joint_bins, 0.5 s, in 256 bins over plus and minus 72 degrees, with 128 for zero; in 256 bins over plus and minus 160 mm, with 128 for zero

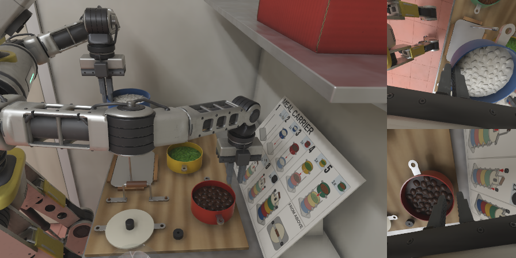R joints 92 30 -102 49 -81 83 -59, 595 -286 108, 0 -1 -100, 98 -22 0, 20. L joints 108 10 -78 108 111 -98 -3, 297 -27 276, 0 0 -100, 97 -24 0, 4. Torso joints 388. Base. Camera 262 -791 599, 32 81 -50, 94 -35 4

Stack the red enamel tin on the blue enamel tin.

128 128 128 128 128 128 128 47 126 129 126 130 126 130 129 1 128 128 128 128
